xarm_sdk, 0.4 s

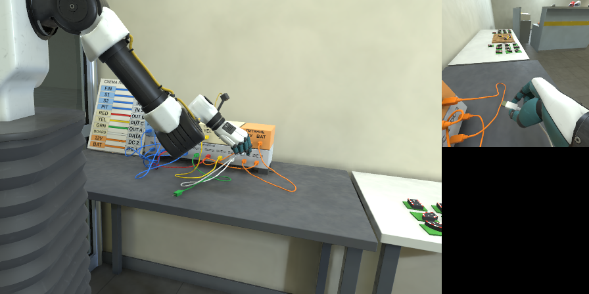R 359 -616 133, 40 -42 -82, -73 -69 0, 3, tips 14 35 123, 16 60 125, 7 45 62, -10 43 56, -22 41 51. Base. Camera -703 -420 395, 97 -10 -23, -9 -99 6
arm.set_servo_cartesian([359.4, -615.5, 133.4, -179.8, -35.1, -46.7])
arm.set_gripper_position(24)
arm.move_thumb(13.7, 34.5, 123.5)
arm.move_index(16.1, 59.5, 125.3)
arm.move_middle(6.5, 44.8, 62.5)
arm.move_ring(-10.0, 42.8, 55.7)
arm.move_little(-21.7, 41.4, 51.1)
base.move(0.0, 0.0, 0.0)

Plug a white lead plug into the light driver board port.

arm.set_servo_cartesian([451.9, -579.6, 146.7, -180.1, -34.2, -33.2])
arm.set_gripper_position(0)
arm.move_thumb(19.4, 48.2, 118.6)
arm.move_index(18.2, 44.7, 119.6)
arm.move_middle(6.5, 44.9, 62.4)
arm.move_ring(-10.2, 43.3, 55.4)
arm.move_little(-21.7, 42.4, 50.1)
base.move(0.1, 0.1, 0.0)
